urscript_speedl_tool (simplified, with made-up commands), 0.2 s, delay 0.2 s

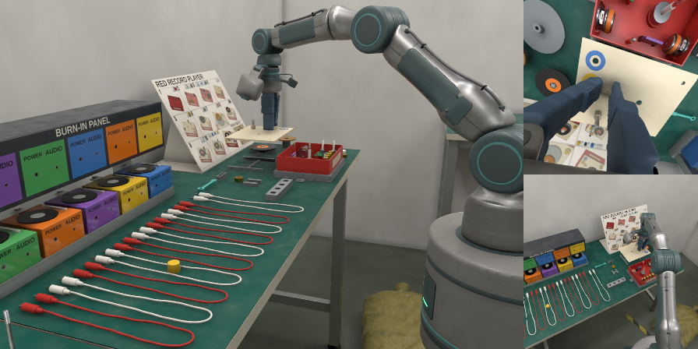R 19 264 1403, 0 100 -2, -35 -2 -94, 15. Base. Camera 382, 0 29 96, 100 1 0

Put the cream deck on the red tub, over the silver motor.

speedl(in_tool([0.185, -0.003, 0.011, 0.00, 0.00, 0.00]), a=5)
rq_move(255)
set_base([0.000, 0.000, 0.00])
